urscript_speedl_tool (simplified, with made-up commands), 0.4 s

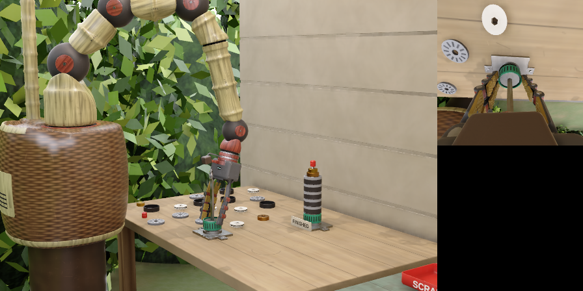R -21 523 1940, -25 95 -19, 61 0 -79, 57. Base. Camera 581, 0 15 99, 100 1 0

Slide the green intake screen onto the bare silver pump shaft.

speedl(in_tool([0.003, -0.002, 0.011, -0.01, 0.01, 0.00]), a=5)
rq_move(126)
set_base([0.000, 0.000, 0.000])
